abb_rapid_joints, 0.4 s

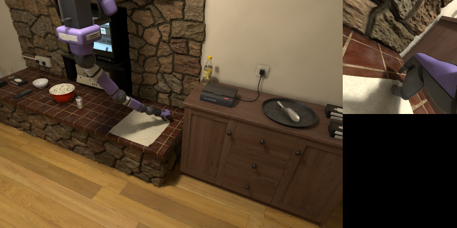R joints 24 25 31 8 3 5, 558 -278 25, 31 -21 -93, 77 -51 37, 20, tips 15 21 122, 15 75 123, 7 36 87, -9 31 79, -18 32 70. Torso joints 164. Base. Camera -981 -1037 1241, 75 35 -56, 45 -89 3
MoveAbsJ [24.2,24.9,31.0,8.0,2.7,5.4], vmax, fine, tool0;
g_MoveTo 19.6;
Set_thumb [15.2,21.1,121.9];
Set_index [15.1,75.2,123.1];
Set_middle [6.7,36.3,86.6];
Set_ring [-9.0,31.4,78.7];
Set_little [-17.7,31.8,69.7];
Set_torso [164.4];
Set_base [0.0,0.0,0.0];

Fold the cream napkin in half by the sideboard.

MoveAbsJ [24.2,22.8,35.7,8.1,0.2,5.0], vmax, fine, tool0;
g_MoveTo 22.7;
Set_thumb [14.2,18.1,121.9];
Set_index [15.0,76.0,123.0];
Set_middle [6.7,36.3,86.7];
Set_ring [-9.2,30.8,77.4];
Set_little [-17.6,32.0,70.4];
Set_base [0.2,-0.1,0.0];
